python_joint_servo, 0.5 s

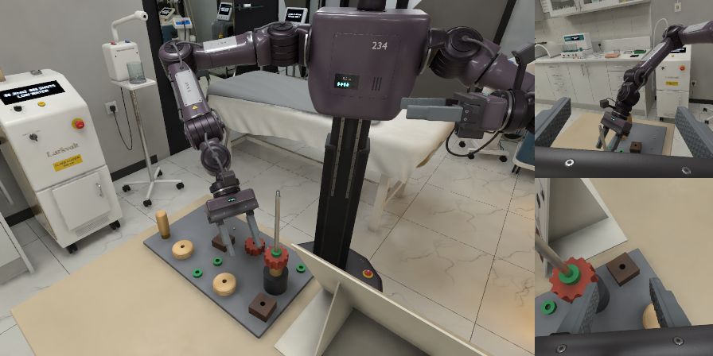R joints 73 71 -98 109 -23 -5 -103, 542 -200 941, 53 48 -70, 66 -75 -1, 53. L joints 44 63 -29 113 -42 48 -124, 450 83 1259, -4 -100 -7, -98 6 -21, 110. Torso joints 785. Base. Camera 1015 -24 1448, -81 -21 -54, -26 97 1
right.servo_j([1.267, 1.231, -1.711, 1.903, -0.402, -0.090, -1.793])
right.gripper.move(0.053)
left.servo_j([0.759, 1.093, -0.512, 1.979, -0.741, 0.831, -2.157])
left.gripper.move(0.110)
torso.move(0.785)
base.move(0.000, 0.000, 0.000)

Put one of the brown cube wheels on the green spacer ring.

right.servo_j([1.248, 0.955, -1.753, 1.437, -0.412, 0.340, -2.098])
left.servo_j([0.756, 1.095, -0.509, 1.982, -0.739, 0.831, -2.155])
